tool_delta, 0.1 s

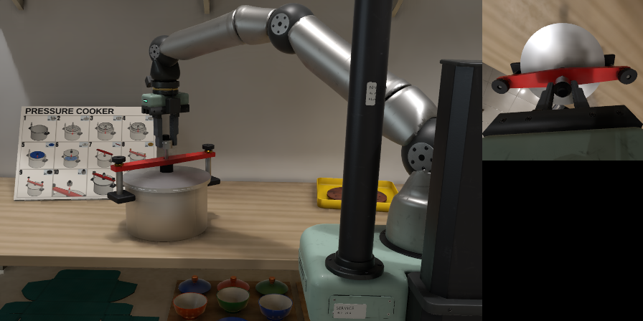R -184 267 1310, 0 100 1, 78 0 63, 31. Base. Camera 498, 0 23 97, 100 -2 0

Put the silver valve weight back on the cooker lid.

R500500509500499500491 B500500500
